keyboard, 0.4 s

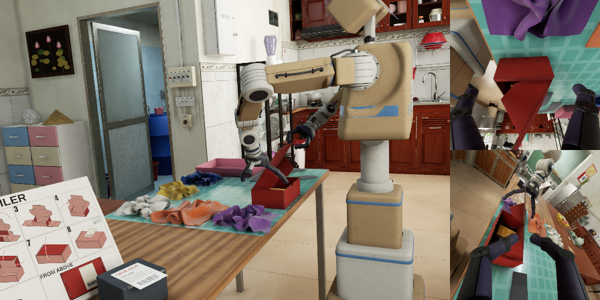R 277 269 1707, -63 34 -70, -72 -59 37, 19, tips 0 -20 145, 0 16 145. L 125 373 1490, 24 85 47, -89 0 45, 126, tips 0 88 138, 0 -88 138. Base. Camera 1287, -1 16 99, 100 7 0

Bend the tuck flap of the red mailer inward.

R> a7 f1 s17 i1 j1 x11 thumb 0 1 1 index 0 -1 2 L> d8 f24 w14 thumb 0 -3 2 index 0 1 1
